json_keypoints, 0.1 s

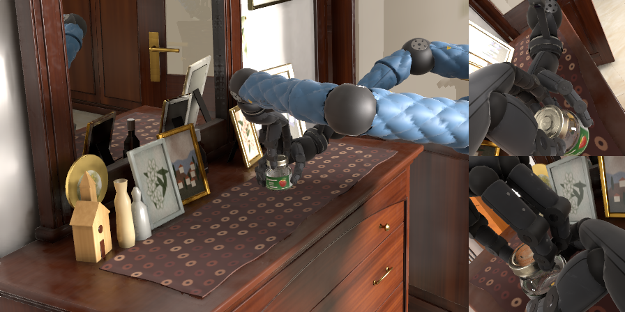R 535 275 111, -27 85 -46, 96 28 -3, 51, tips 16 14 124, 27 81 125, 6 82 124, -13 40 63. L 535 277 160, -1 -4 -100, -17 98 -4, 42, tips 17 -19 124, 26 -77 124, 6 -78 124, -14 -42 56. Camera -296 1724 688, 52 -80 -30, -84 -53 -5
{"right": {"points": [567.0, 173.2, 166.8, 500.7, 264.5, 112.5, 569.0, 284.8, 110.0], "thumb": [16.1, 13.7, 123.6], "index": [26.7, 81.1, 124.5], "middle": [5.6, 82.0, 124.2], "ring": [-13.2, 40.2, 63.5]}, "left": {"points": [536.7, 282.3, 279.8, 529.9, 307.9, 158.7, 540.6, 247.0, 161.0], "thumb": [17.1, -18.9, 123.5], "index": [26.3, -76.8, 124.5], "middle": [5.6, -77.7, 124.5], "ring": [-13.5, -42.5, 56.1]}}

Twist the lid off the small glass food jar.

{"right": {"points": [567.6, 173.2, 167.1, 508.5, 266.6, 112.5, 562.5, 282.6, 110.6], "thumb": [19.2, 46.2, 115.6], "index": [25.7, 64.2, 122.5], "middle": [5.6, 63.0, 120.3], "ring": [-13.2, 40.2, 61.3]}, "left": {"points": [536.6, 282.3, 280.0, 531.0, 300.6, 159.3, 539.1, 254.7, 161.0], "thumb": [21.2, -51.1, 114.3], "index": [25.3, -59.0, 120.6], "middle": [5.6, -62.7, 120.4], "ring": [-13.4, -42.5, 56.0]}}
